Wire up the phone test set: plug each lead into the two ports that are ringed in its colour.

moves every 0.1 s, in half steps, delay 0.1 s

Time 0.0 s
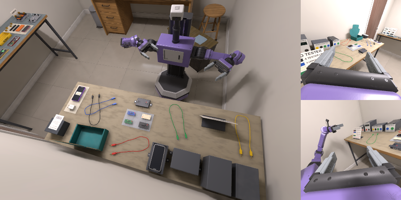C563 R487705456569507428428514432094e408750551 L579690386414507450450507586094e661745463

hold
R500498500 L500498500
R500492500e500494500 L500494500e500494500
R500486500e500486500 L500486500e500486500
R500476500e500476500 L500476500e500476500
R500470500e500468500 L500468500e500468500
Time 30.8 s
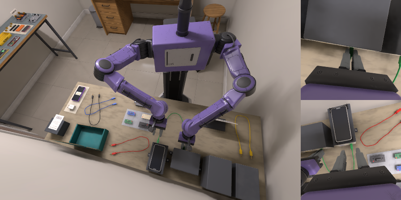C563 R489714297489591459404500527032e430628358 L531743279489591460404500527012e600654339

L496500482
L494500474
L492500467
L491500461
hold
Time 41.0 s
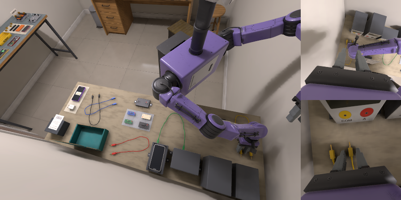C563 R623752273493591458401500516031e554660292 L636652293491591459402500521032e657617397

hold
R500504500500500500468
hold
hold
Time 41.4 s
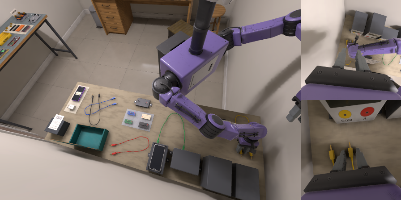C563 R623752273493591458401500516013e554660292 L635652293491591459402500521032e657617397

hold
hold
hold
R501488498 L502524494
R500470500 L503548490
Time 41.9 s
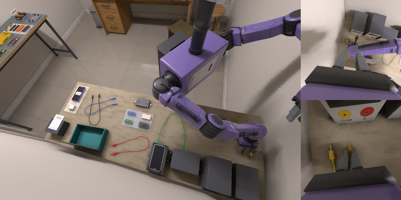C563 R623752273493591458401500516012e554660292 L635652293491591458402500521032e657617397

R493450500500498500500 L503584482
R480440503500496500500 L504604478
R458446507502490501500 L503620475
R438460507502486501500 L504624474
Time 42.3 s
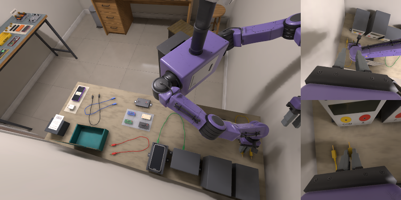C563 R621744274494591458401500514012e550652288 L636666290491591459402500521032e659624394

R424476509502482501500 L502628474
R419486510503482500500 L504628474
R417490512503482500500e436456462 L504628474
R417492512502482501500e437460467 L506628475
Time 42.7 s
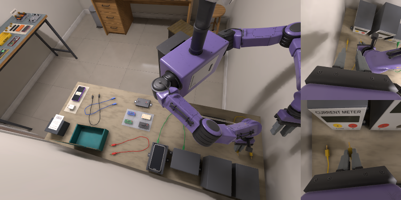C563 R610740275498591458400500505012e542645282 L637685286491591459402500521032e660630390

R417494512502480501500 L504628474500502500500
R419494513502480501500 L506628475
R425494512502482501500 L504628474
R434494509502486501500 L504626474
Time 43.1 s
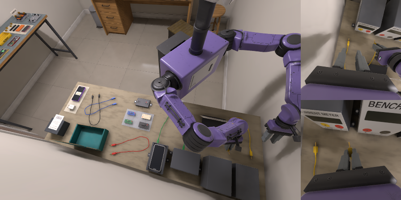C563 R595738277504591459400501492012e528638275 L638710281490591459402500522032e660643383

R447496509502488501500 L506624475
R461498506502492501500 L506616475
R478498504 L505596479
R490498500500498500500 L503570485
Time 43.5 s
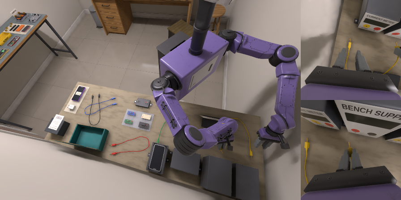C563 R586738279506592461401501486012e522636273 L638731277490591459402499522032e656655376

R497500500 L503538492
L502516497
hold
hold
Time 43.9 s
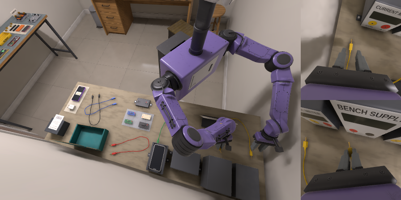C563 R585738279506592461401501485012e521636273 L639738275491591459402500522032e655658375

hold
L500516497500498500500
L497532493498496499500
L497548488498494499500
L494552484498494499500
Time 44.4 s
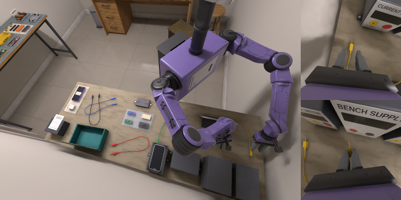C563 R585738279506592461401501485012e521636273 L639741274491591459402500521032e654660374

L496550482
L496544482
L498534486500498500500
L497524490
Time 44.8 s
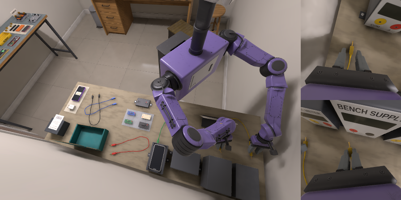C563 R585738279506592461401501485012e521636273 L638750271492591458402500518032e650665370

L501514496
L500506497
hold
hold
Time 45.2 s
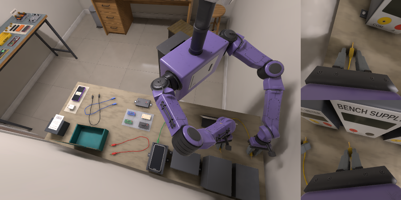C563 R585737279506592461401501485012e521636273 L638752271493591458402500518032e649667369

L500502500500500500468
hold
hold
hold
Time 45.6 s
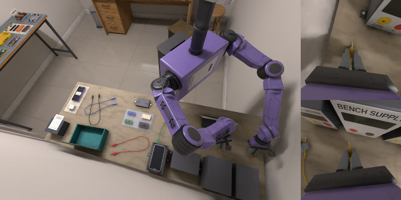C563 R585738279506592461401501485012e521636273 L638752271492591458402500518012e649667369

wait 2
R512496497 L503482500
R524492495 L503456500
R536486491 L501422498
R541484490 L498398499
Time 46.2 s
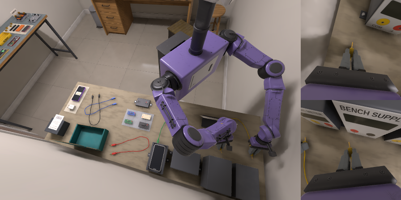C563 R587737278506592461401500485012e522636273 L638749270493590458402500518012e650665370

R544484490 L496382499
R545484488 L493376500
R540484489499500502500 L491374499
R537486490 L491376499
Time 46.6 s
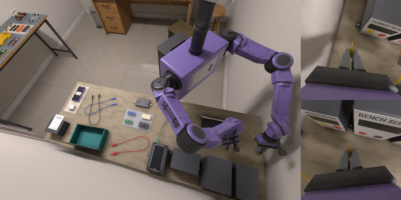C563 R594735277506592461401500485012e526636275 L638731270493590458402500518012e653654372

R530488492 L491380499
R524492495 L491388499
R514494498 L491408499
L493432500
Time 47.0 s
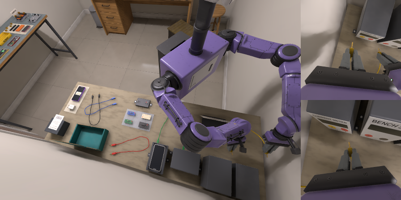C563 R600732275505592460401499485012e530636276 L636708270493590458402500518012e654642374

L496462499
hold
hold
hold
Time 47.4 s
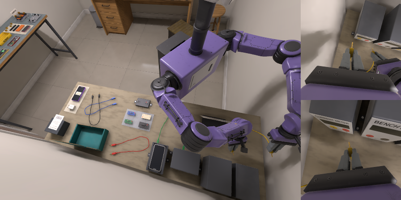C563 R601732275505592460401500485012e530636276 L635701270493591458402500518012e654639375

hold
R482490502500504500500 L484500498500502500500
R462478502500510500500 L465500497500504500500
R432464505500516500500 L445500495500506500500
R411458510500522500500 L430500494500506500500
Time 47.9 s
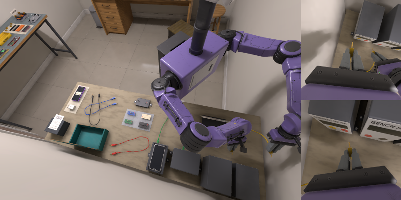C563 R598731275505592460401500487012e528635276 L633701270492591458402500519012e653639374

R397456517500526500500 L421502493500508500500
R391458525500530500500 L416502494500508500500
R388464533499532502500 L423502494500508500500
R387470537497532500500 L430502494500506500500
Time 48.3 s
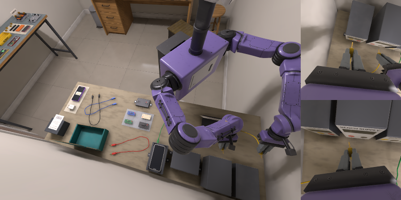C563 R580723278499591460400501503012e513627274 L619702268490591459403500524012e649638369

R390474539496530502500 L445502495500506500500
R399478538499528502500e445476505 L459502495
R418482532499524502500 L477500498
R441488524499518502500 L490500500
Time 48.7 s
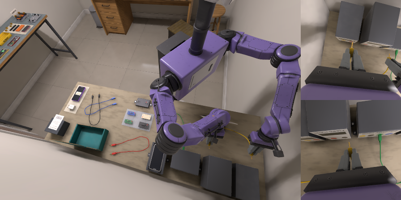C563 R562718285492591459402501520012e503623274 L610702267489591459404500527012e646638366

R465494514
hold
hold
hold
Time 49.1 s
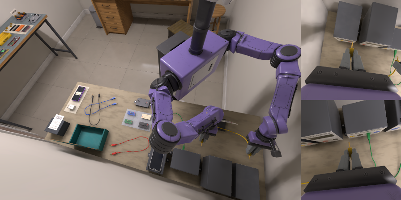C563 R556717287489591459403501526012e501622274 L609702267489591459404500527012e646638366

L500500500
hold
R503500500 L504500501 B500500499
R506500499 B499500497
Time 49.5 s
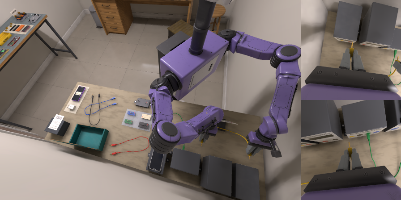C563 R556717287489591459403500526012e501622274 L609702267489591459404500527012e646638366

R507500497 L507500500 B498500495
R507498497 L507500500 B498500494
R508498499500498500500 L510498500500498500500 B497500492
R512500497500496500500 L514498501 B497500491
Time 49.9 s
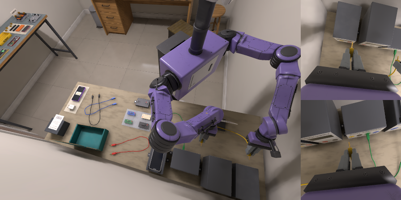C563 R555717287489591459404500527012e500622275 L608702267488591459404500528012e646638366

R518500496 L519500501500496500500 B496500489
R521500495500496500500 L525500503500496500500 B496500488
R524500495500496500500 L528500503500494500500 B495500486
R526500494500494500500 L532500503500494500500 B495500485
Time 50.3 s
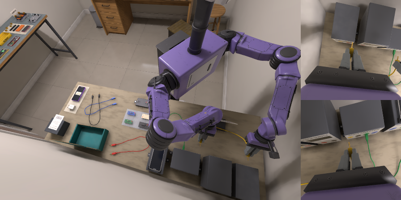C563 R554717287488591459404500528012e496622278 L606702266488591460404500529012e645638364

R530498492500494500500 L534500505500494500500 B494500484
R535498493500492500500 L538498505500494500500 B494500483
R537500492500492500500 L541498508500492500500 B494500482
R539500494500492500500 L544498507501492498500 B493500480
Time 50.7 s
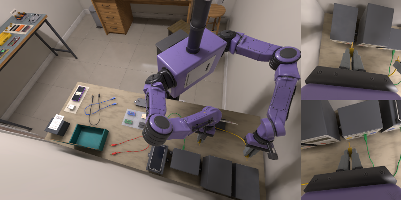C563 R552717287487591460404500529012e494622282 L605702265487591460405500530012e644638363

R541500490501492498500 L550500506501492498500 B492500479
R543498492501490498500 L550500506500492500500 B492500478
R546500491501490498500 L553500509500490500500 B492500478
R549500491498490499500 L555500510500490500500 B492500477
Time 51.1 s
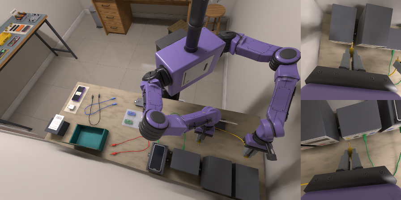C563 R551717286487591460405500530012e490623287 L603702264487591460405500531012e644638362

R551500490498490499500 L559500510500488500500 B492500476
R553498491500488500500 L562500510500488500500 B492500475
R554500490500488500500 L562500510500488500500 B491500475
R554500490500488500500 L562500510500490500500 B491500474
